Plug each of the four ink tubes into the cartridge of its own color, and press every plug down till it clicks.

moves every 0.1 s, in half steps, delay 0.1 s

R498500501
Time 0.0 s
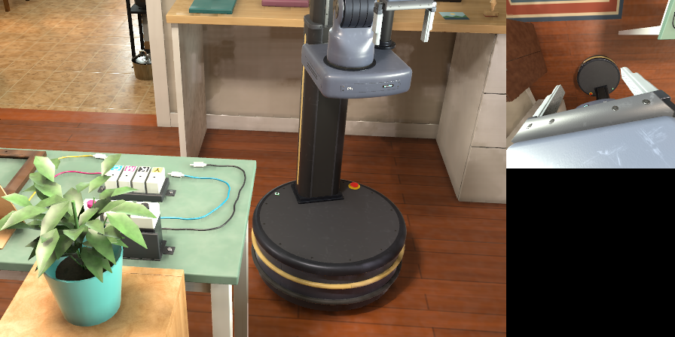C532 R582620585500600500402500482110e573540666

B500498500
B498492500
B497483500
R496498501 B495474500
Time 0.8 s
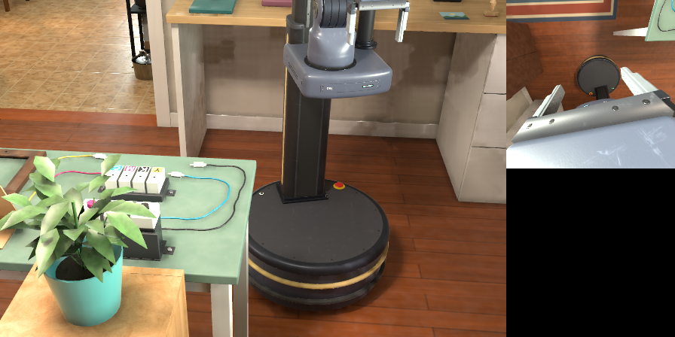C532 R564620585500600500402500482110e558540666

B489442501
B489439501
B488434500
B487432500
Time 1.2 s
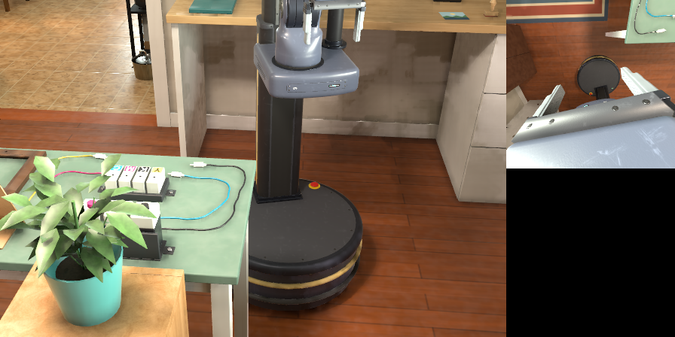C532 R538620585500600500402500482110e533540666

B487431500
B487431500
B488434500
B488436501
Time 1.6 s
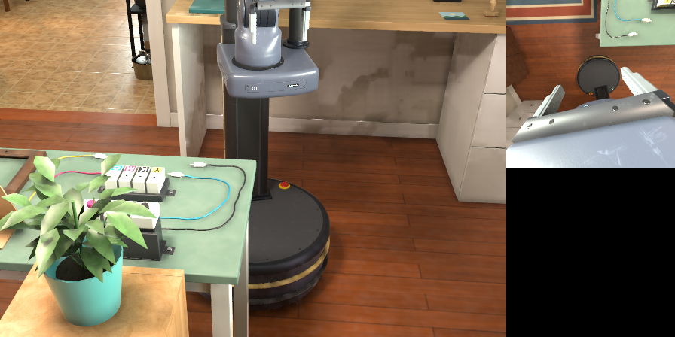C532 R510620585500600500402500482110e502540666

B488437501
B489441500
B490447500
B491454500
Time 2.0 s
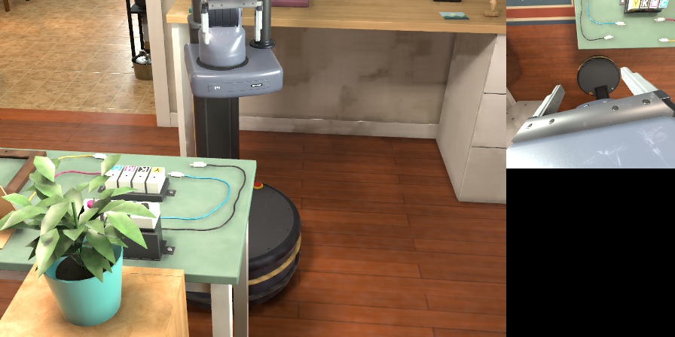C532 R479620585500600500402500482110e474540666

B493460500
B494467500
B495474500
B497483500
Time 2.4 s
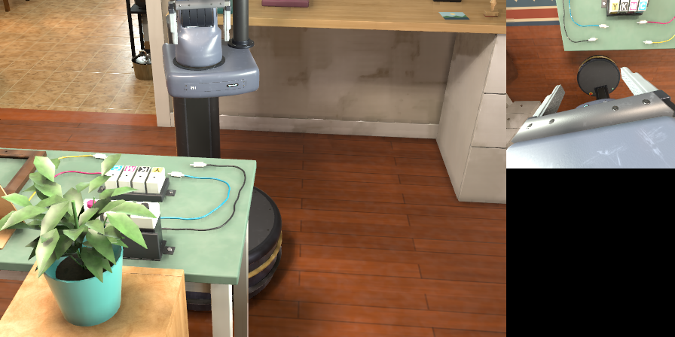C532 R463620584500600500402500482110e456540666

B499492500
hold
hold
hold
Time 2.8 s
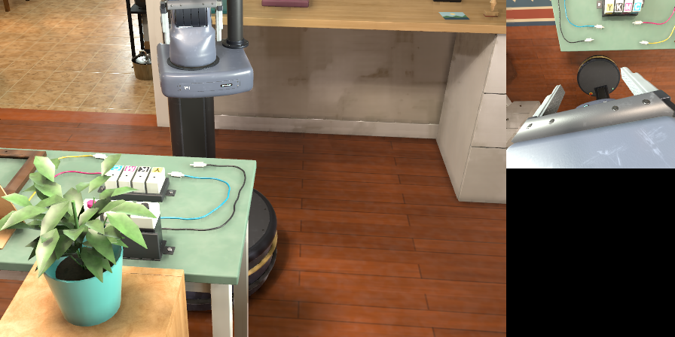C532 R460620584500600500402500482110e451540666

hold
R498500501
R498506501e500506500
R498516501e500516500
R500526500e500528500
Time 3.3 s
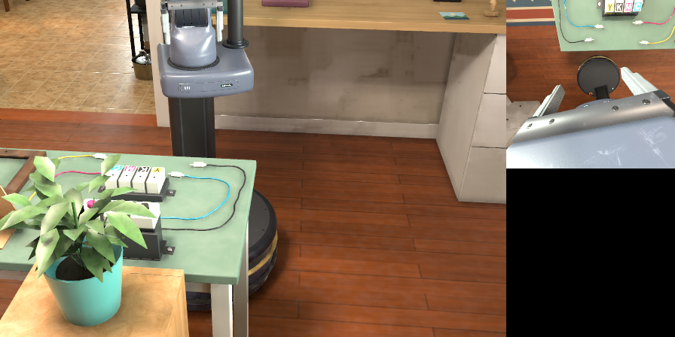C532 R460620584500600500402500482110e451541666

R500536500e500536500
R498544501e500540500
R498548501e500540497
R500544500e500540497
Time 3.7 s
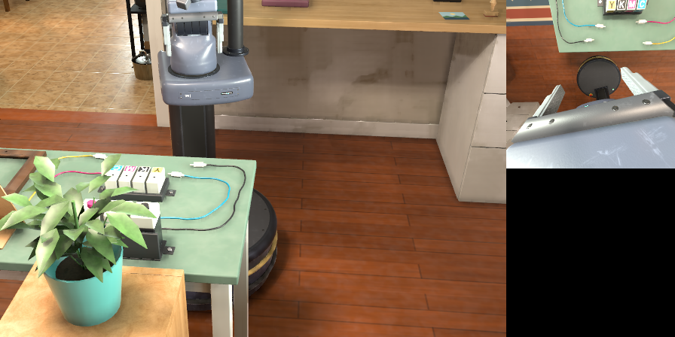C532 R460628584500600500402500482110e451548666

R500540500e500540500
R498538501e500542500
R498540501e498542501
R498542501e500542500
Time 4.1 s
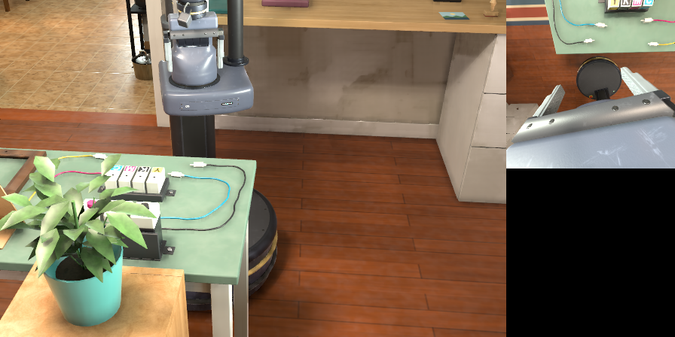C532 R460638584500600500402500482110e451557665

R498538501e500540500
R498538501e500540500
R500540500e500540500
R500538500e500540500
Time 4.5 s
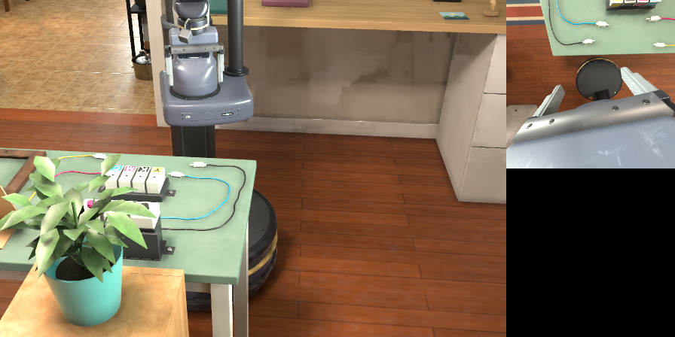C532 R460647584500600500402500482110e451566666

R498538501e500542500
R498540501e500542500
R500542500e500540500
R500540500e500540500
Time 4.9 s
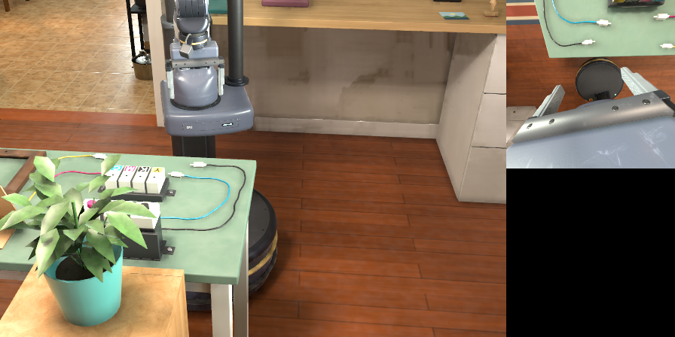C532 R460656584500600500402500482110e451575666

R498536501e500540500
R498536501e498540501
R498536501e500540500
R500532500e500540503
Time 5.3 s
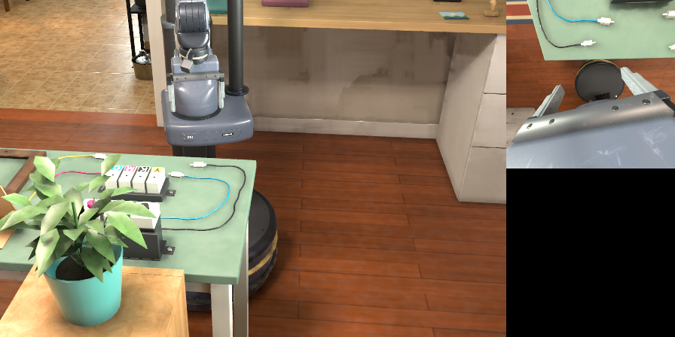C532 R460665584500600500402500482110e451584666

R500520500e500530503
Re500514503
hold
hold
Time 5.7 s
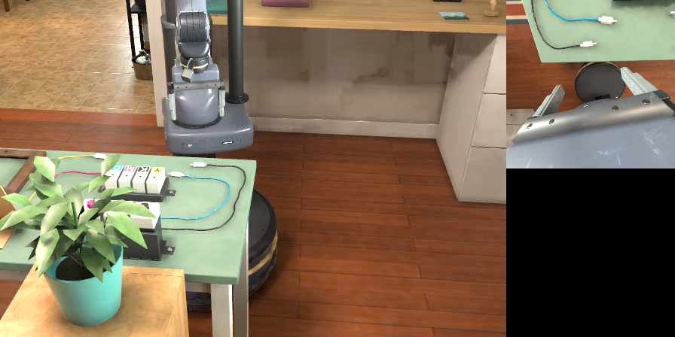C532 R460669584500600500402500482110e451590666

R498502501
hold
R500500500500498500460
R506502495510484502460
R514502488521464506460
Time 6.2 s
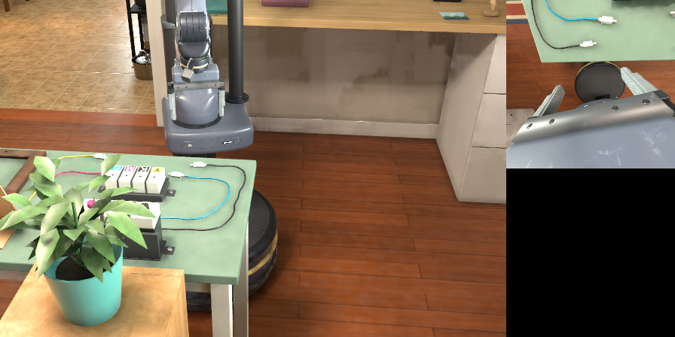C532 R460669584500600500402500481106e451590666

R518504484523454509460
R518504484523450512460
R517506486525450513465
R515508484524452516500
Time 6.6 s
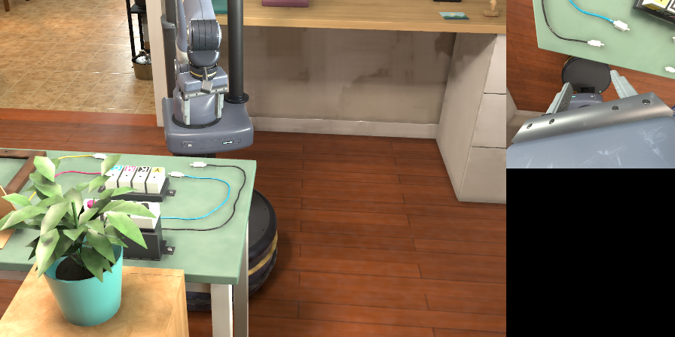C532 R464670581491599515413499452070e455594654

R512508484520452517500
R514510485517450520500
R512512487517452522500
R511514485515454524500
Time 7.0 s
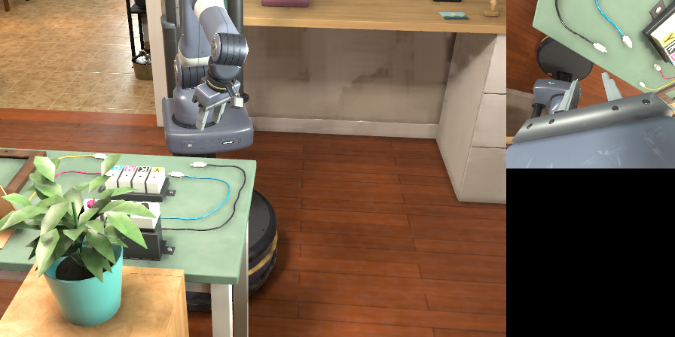C532 R467672578471593524437500422044e461599643

R508518485513452524500
R507522486511450525500
R504528489507452526500
R501536489504454526500
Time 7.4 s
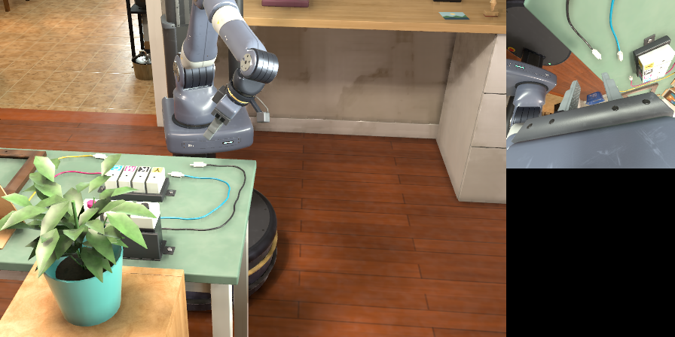C532 R469676574446582518469500405044e469604638

R496536493503460521500
R493534495500470516500
R493522498499482508500
R497506500500492503500
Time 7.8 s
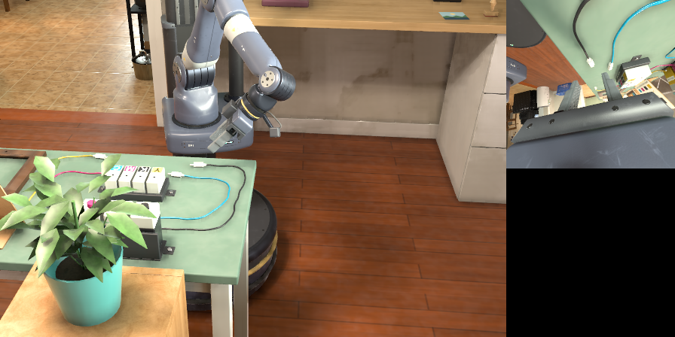C532 R469684572430572501499500400044e474605639

hold
hold
R498500501
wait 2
R497498503
hold
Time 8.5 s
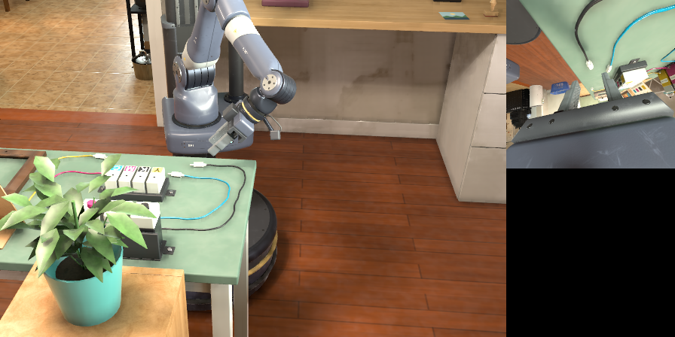C532 R469685572429571499502500400044e474605639

hold
R498500501
hold
R494506500500502500482
R483518499
R475532498
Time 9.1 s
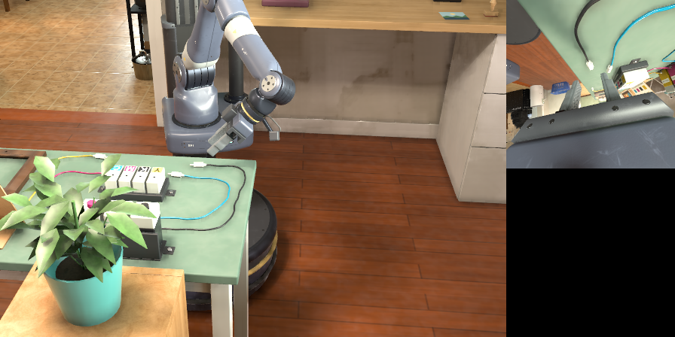C532 R468686572429571499501500400036e474605639

R472538498
R475536498
R479530500
R484524500498498501500
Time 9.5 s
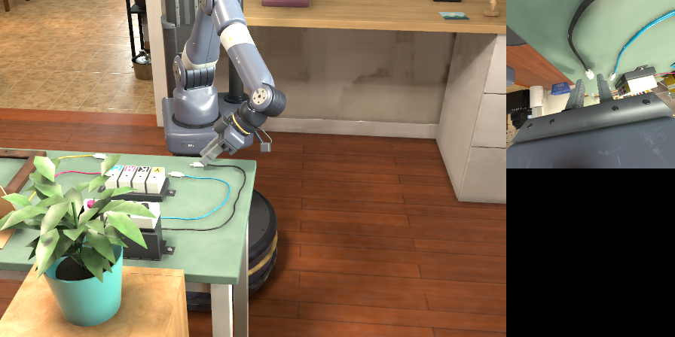C532 R462694571429571499501500400026e473607636

R487516501
R492510499
R496504501
hold
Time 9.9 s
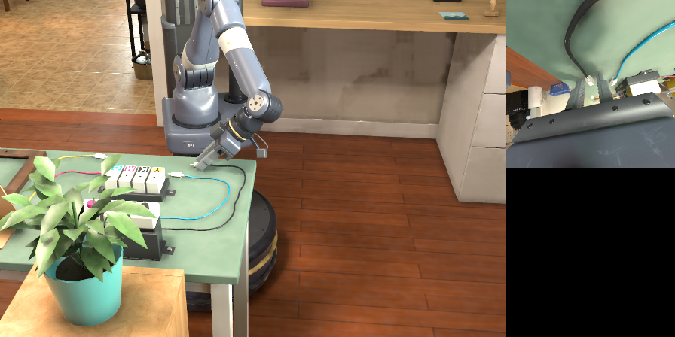C532 R460697571429570498502500400026e473607635

hold
R498502501502500499474
hold
hold
hold
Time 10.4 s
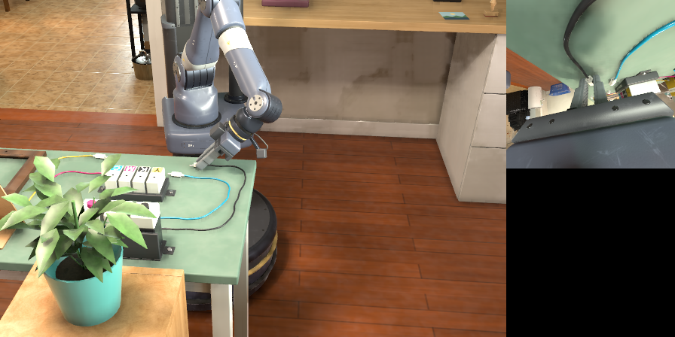C532 R460697571429570498502500400013e473607635

R497494503500504497500
R497478503499512490500
R494458500500520482500
R490444495498528473500
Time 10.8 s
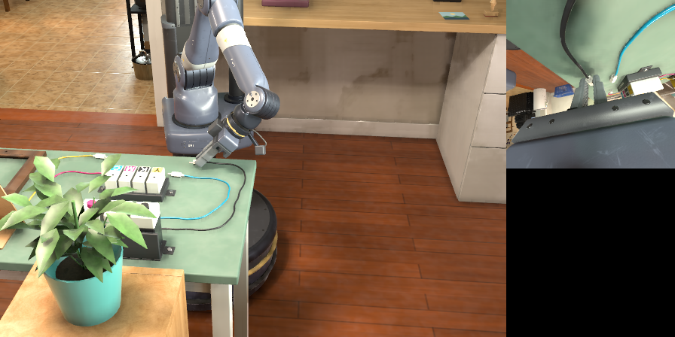C532 R460694571433574502496500400013e472607635

R485442492495536467500
R480450486493538464500
R476458481490540464500
R472466480487542464500
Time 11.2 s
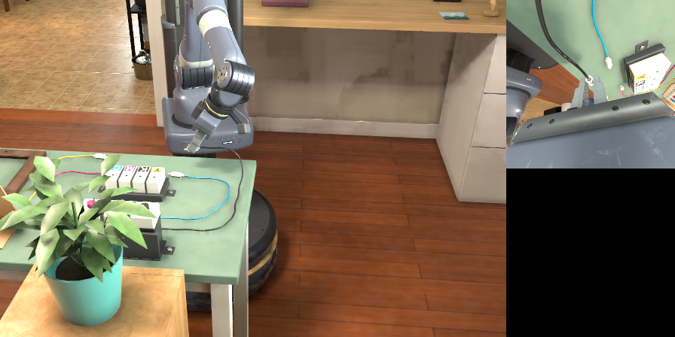C532 R457683568456589513470499405013e463603637

R470472478485540465500
R469476477481540466500
R469480477478540469500
R469482474477540470500
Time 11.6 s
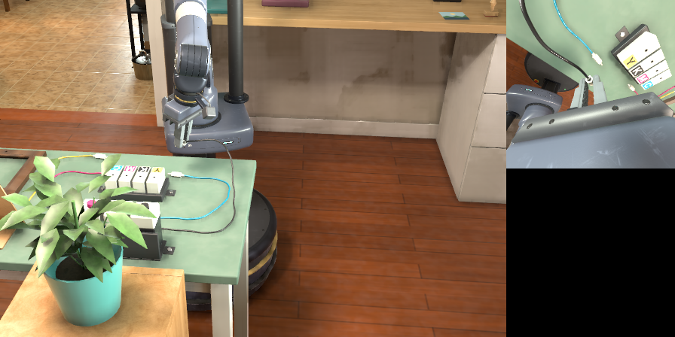C532 R450677563485598511441500419013e454601639

R469486474475540471500
R469490477472540474500
R469490477469540477500
R468492475466542479500
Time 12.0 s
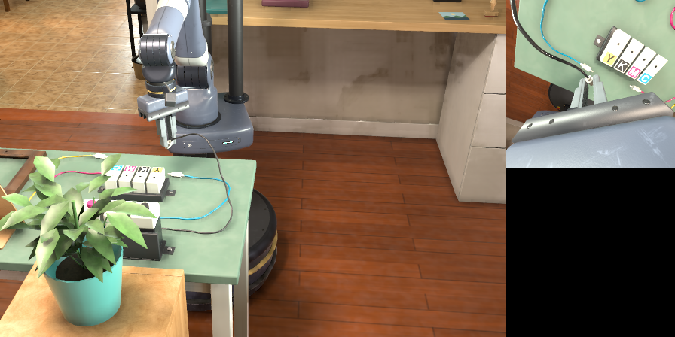C532 R443675557506599492420500441013e447598643

R468494475466540482500
R469496474466540485500
R469500474464542486500
R469502471464542489500
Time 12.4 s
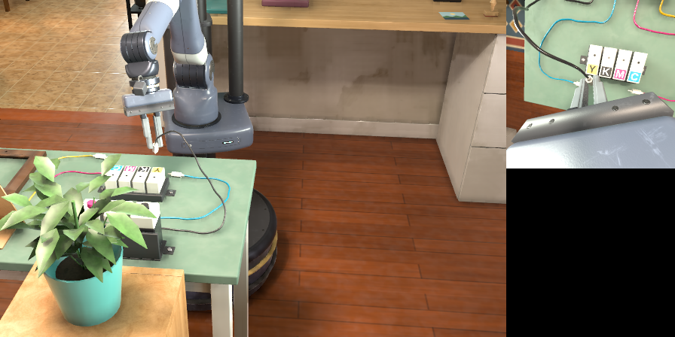C532 R436674551512593464405500468013e443595651

R472504468462540493500
R474508464462540496500
R480510465466536498500
R488510471474526501500
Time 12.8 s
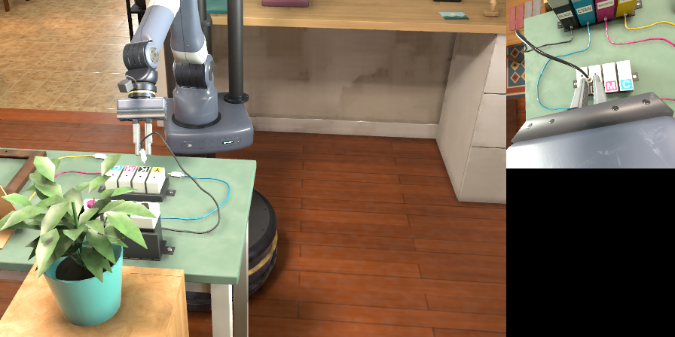C532 R430675544502578438400501498013e443593656

R494508481484516503500
R498504491493508501500
hold
hold
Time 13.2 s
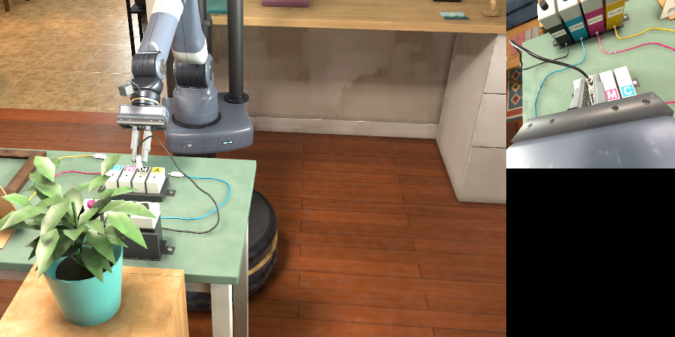C532 R429677540494571430400500509013e444594654

hold
hold
R501498502
hold
R501498502
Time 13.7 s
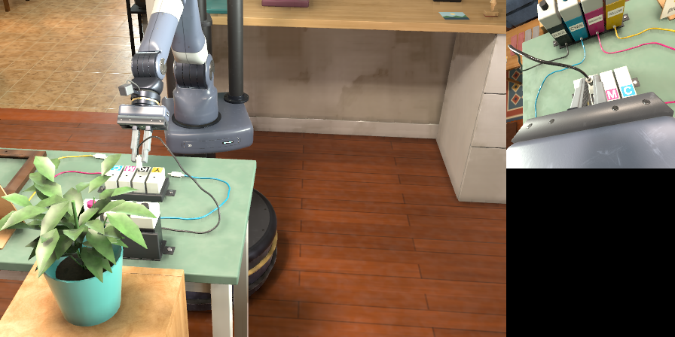C532 R429677540494572430400500509013e444594654

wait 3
R499502498
R497506497
R497510497
R500510500
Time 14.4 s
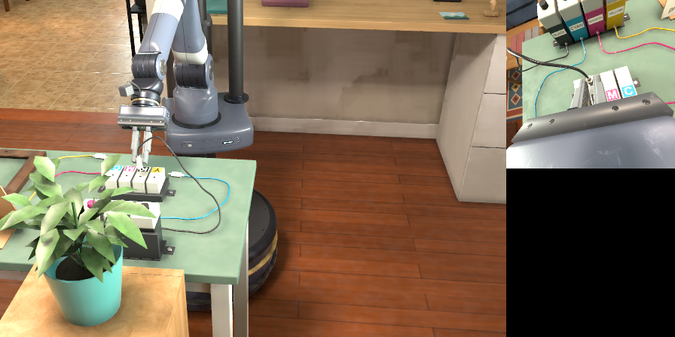C532 R429677540494572430400500509013e444594654

R500510503
R500510503
R500512500
R500510500
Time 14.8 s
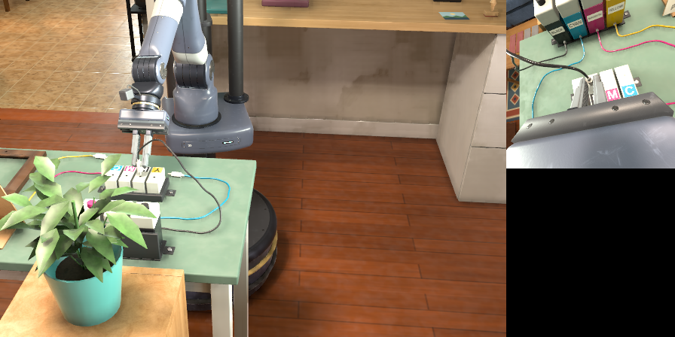C532 R429680540494572430400500509013e444594653

R498510501
R500512503
R500514503
R500516503
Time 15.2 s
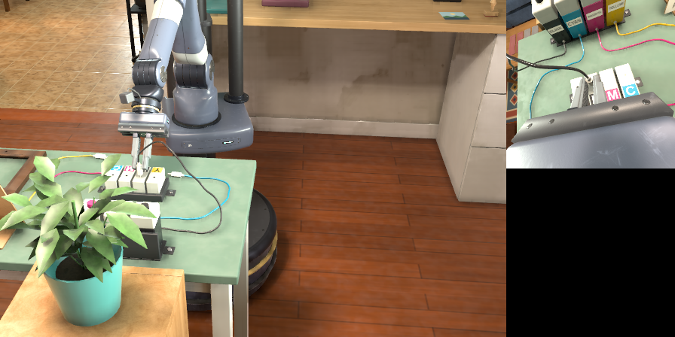C532 R429681540494571430400500509013e444595652

R500520503
R500522503
R500526503
R500524503
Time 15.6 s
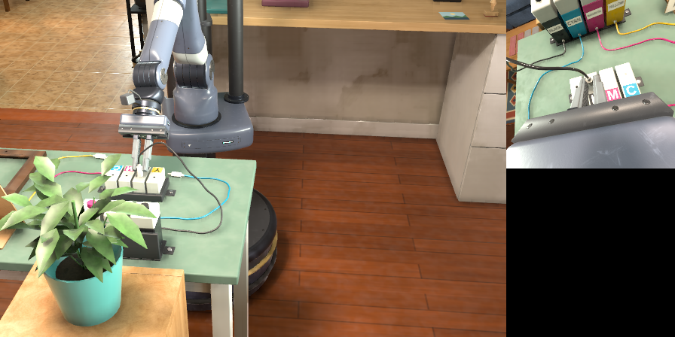C532 R429683540494570429400500509013e444595651

R500528503
R500532503
R500502500504500499500
hold
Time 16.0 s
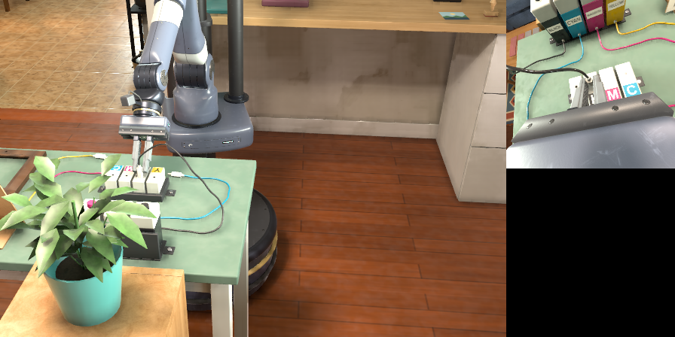C532 R429683540494569428400500509013e444595651

hold
hold
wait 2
R500498503503500500500
R500496503
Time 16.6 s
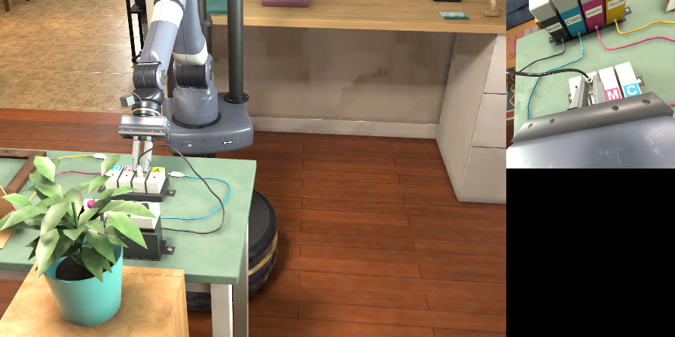C532 R429683540494571430400500509013e444595651

hold
hold
R500496503500500500514
hold
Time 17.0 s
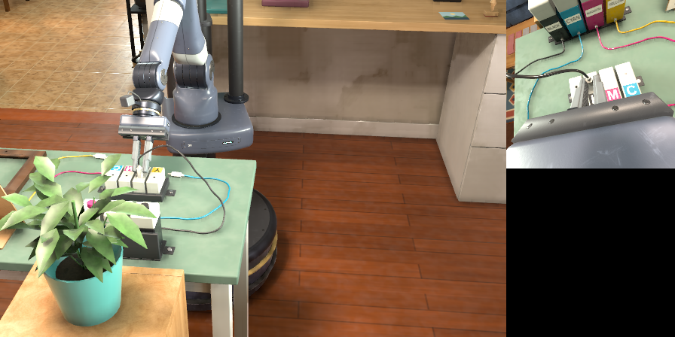C532 R429683540494571430400500509013e444595651

hold
hold
R499492508506504498500
R498480523516514497500
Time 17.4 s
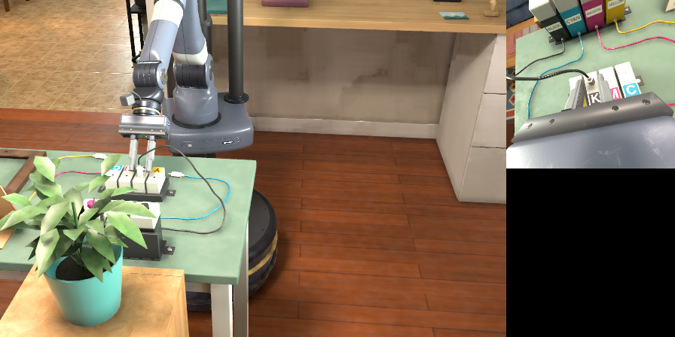C532 R429683540494572431400500509027e444595651

R492472533526526496500
R482470537534536494500
R474478534539540490500
R470484529541542486500
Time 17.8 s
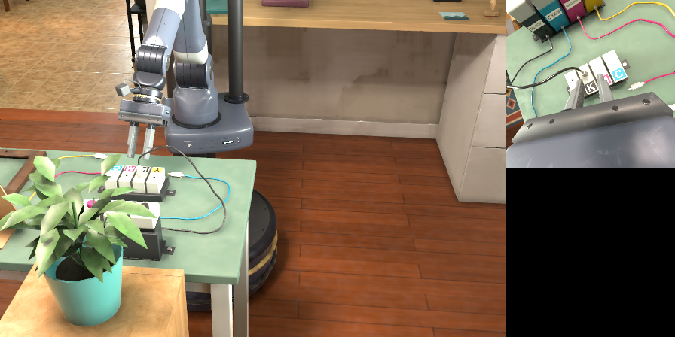C532 R427677547485585450405501530027e445594654

R466492525538540483500
R463498519535540480500
R462502517534540478500
R462504517532540475500
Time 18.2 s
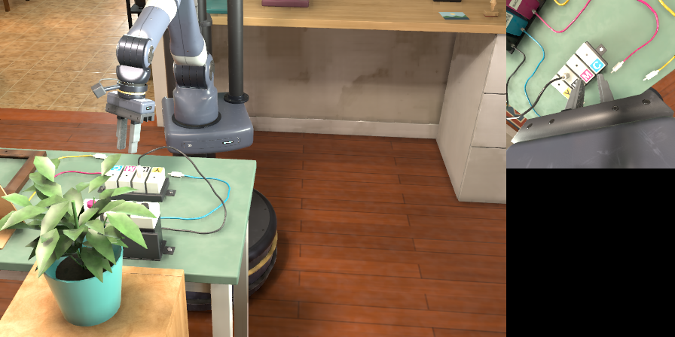C532 R419675552487597480419501558027e442597646

R462504517529540472500
R463506516528538471500
R465508515526538469500
R465508515522540468500
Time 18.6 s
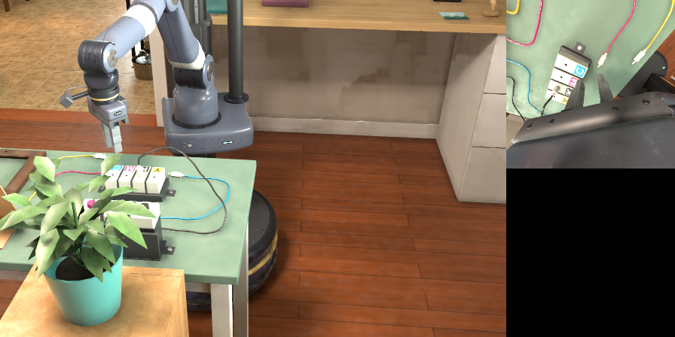C532 R411677555506600503440501580027e434605635

R465510515520540465500
R466512516518540463500
R468514515514538464500
R469516513511540461500
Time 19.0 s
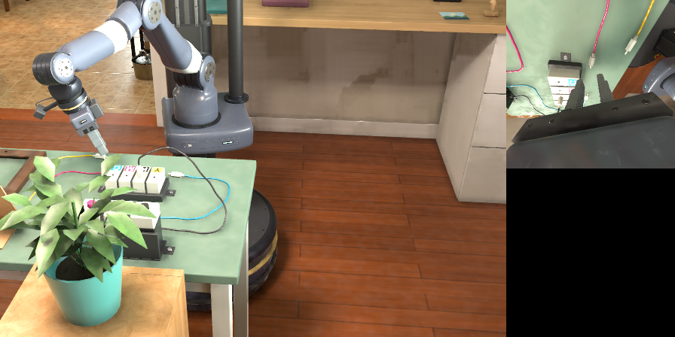C532 R403679558535593511468501595027e422614628

R475522511508538461500
R479530510506538461500
R488532508503536463500
R498532504500528473500
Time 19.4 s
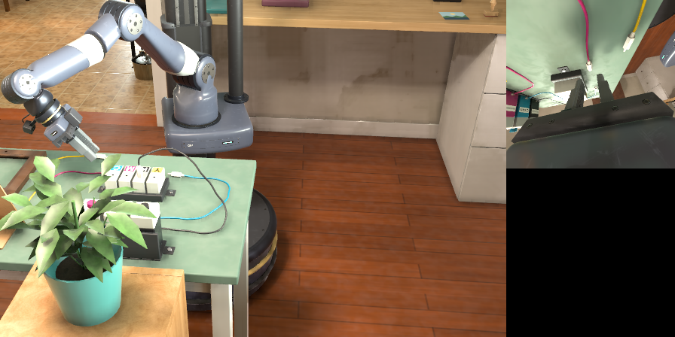C532 R398685561563578501497500600027e410621627

R504524502500518484500
R503510500499508493500
R501500502499502498500
hold
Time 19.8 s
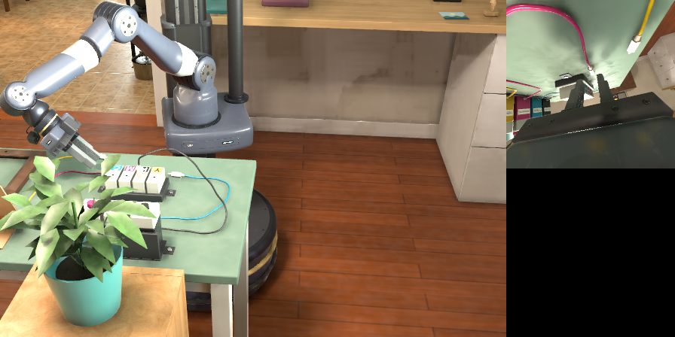C532 R398689561570571494509500600027e406622628

hold
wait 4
R518514503
R534528502
R535532501502500499500
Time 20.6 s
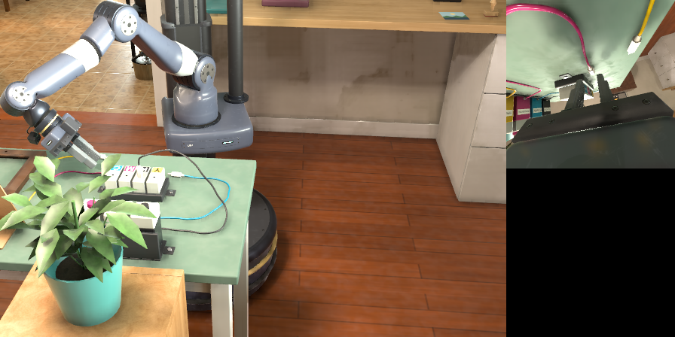C532 R399690561570571493509501600027e407622629

R525528502
R517522501
R511514501
hold
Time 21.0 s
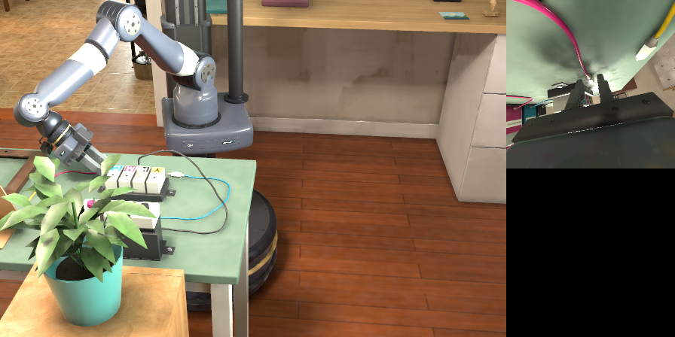C532 R405697561571570494509500600027e408621628

R501502502
hold
hold
R501502502501500502474
hold
